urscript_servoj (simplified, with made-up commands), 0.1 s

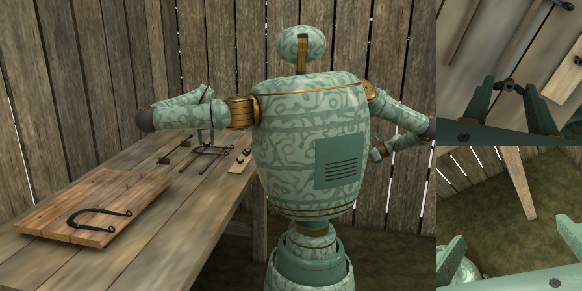R joints -32 55 20 84 -65 66 -114, 338 -475 728, 57 62 -54, 68 -72 -13, 110. L joints 91 66 -77 133 -131 108 9, 415 253 932, 14 -6 -99, -38 -93 0, 37. Torso joints 253. Base. Camera -999 704 1448, 89 -31 -34, -35 -94 -5
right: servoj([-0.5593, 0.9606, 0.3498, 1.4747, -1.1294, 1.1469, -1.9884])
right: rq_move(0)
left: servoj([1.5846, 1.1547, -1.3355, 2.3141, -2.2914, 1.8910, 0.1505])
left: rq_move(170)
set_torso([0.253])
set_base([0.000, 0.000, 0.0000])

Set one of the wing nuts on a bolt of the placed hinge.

right: servoj([-0.5595, 0.9609, 0.3497, 1.4749, -1.1298, 1.1460, -1.9874])
left: servoj([1.5417, 1.3362, -1.2690, 2.3181, -2.2915, 1.8026, 0.2654])
left: rq_move(192)
set_base([0.000, 0.000, -0.0003])
